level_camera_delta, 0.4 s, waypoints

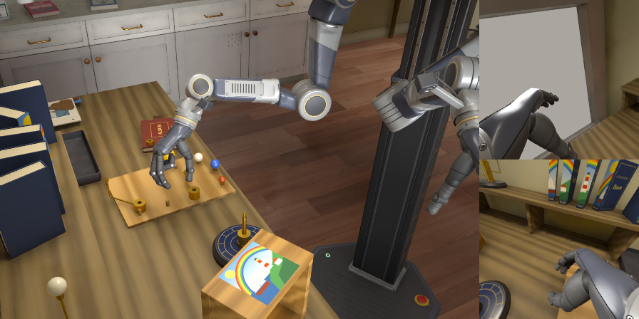R -147 718 925, 22 88 -42, -89 1 -46, 43, tips 15 18 124, 23 76 125, 6 76 125, -10 40 66, -21 39 59. L 318 458 497, -34 85 -40, -28 31 91, 96, tips 15 12 123, 21 -106 124, 4 -106 125, -13 -107 122, -28 -104 102. Base. Camera 847, 0 58 82, 100 -1 0

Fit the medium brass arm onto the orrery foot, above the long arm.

R391546525500500501500t500500500i500500500m500500500r500500500l500500500 L499500500 B500500500
